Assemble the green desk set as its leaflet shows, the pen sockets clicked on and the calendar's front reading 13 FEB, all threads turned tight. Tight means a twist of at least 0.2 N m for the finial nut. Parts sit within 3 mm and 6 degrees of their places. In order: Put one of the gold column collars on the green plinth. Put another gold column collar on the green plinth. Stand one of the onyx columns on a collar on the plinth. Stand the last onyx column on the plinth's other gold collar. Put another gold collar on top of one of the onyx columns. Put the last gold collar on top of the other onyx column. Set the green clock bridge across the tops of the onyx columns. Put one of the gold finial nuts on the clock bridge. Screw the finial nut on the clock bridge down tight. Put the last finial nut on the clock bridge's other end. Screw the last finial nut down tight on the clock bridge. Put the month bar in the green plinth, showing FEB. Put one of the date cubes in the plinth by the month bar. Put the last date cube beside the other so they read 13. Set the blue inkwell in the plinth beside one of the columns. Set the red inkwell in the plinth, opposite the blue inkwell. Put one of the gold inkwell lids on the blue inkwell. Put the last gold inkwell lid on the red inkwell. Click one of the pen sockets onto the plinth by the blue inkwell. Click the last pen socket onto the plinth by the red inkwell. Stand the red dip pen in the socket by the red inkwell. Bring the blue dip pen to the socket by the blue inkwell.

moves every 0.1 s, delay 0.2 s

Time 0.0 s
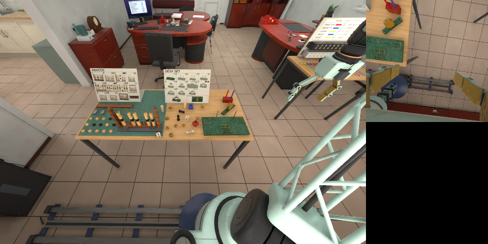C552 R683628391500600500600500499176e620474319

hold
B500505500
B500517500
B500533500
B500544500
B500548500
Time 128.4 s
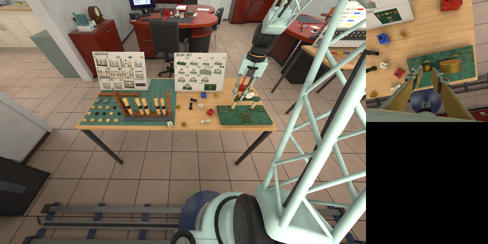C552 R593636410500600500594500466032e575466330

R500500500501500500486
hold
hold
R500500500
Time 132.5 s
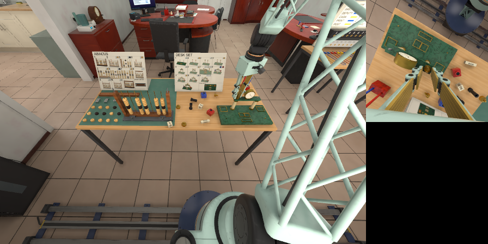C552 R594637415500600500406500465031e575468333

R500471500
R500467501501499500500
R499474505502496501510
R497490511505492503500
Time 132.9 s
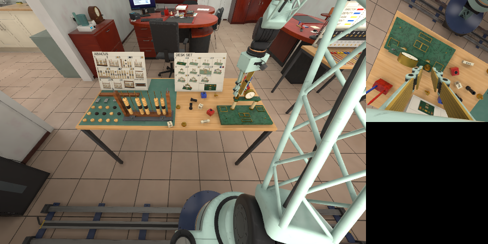C552 R594628415500600501406500465031e573464327

R495508519508488505500
R494518523510485506500
R494521524511484507500
R496522522512484508500
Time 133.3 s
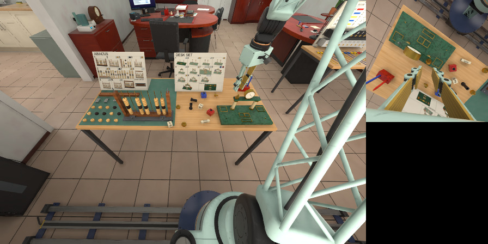C552 R592625421495599509412500452041e575464327

R497520520512485508500
R496520520511485509500
R495521520510485509500
R495522521510484510500
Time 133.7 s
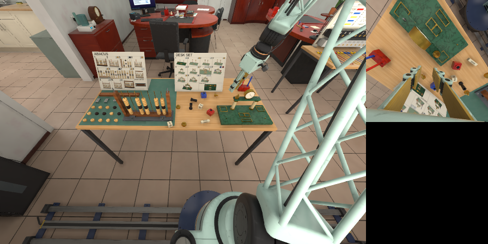C552 R590634430482596520425500433041e582470334

R495524523510484512500
R496525524509483513500
R495525524509482514500
R494526523509482515500
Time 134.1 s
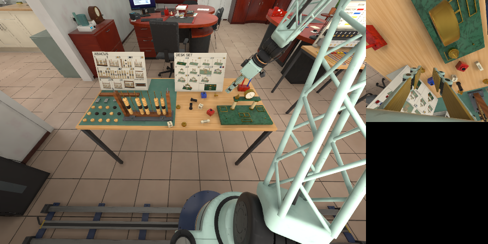C552 R587643439463590525443499418041e593482345

R495526523508483515500
R495523521506484514500
R495519517505487512500
R497514512504492509500
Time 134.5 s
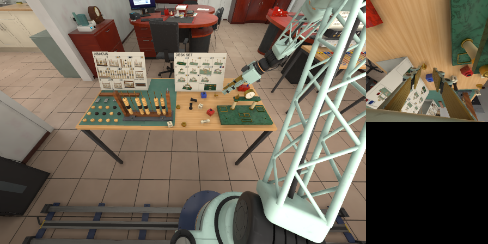C552 R585653448441578520467499405041e605502361

R499508506502496506500
hold
R500502500
hold
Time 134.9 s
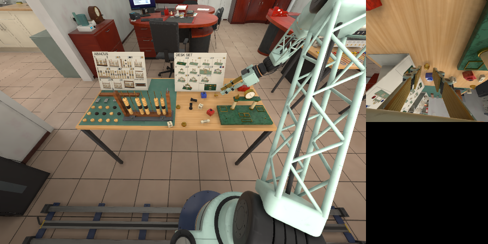C552 R584658453431571514479499402041e609512367

hold
hold
R493507502
R486515503
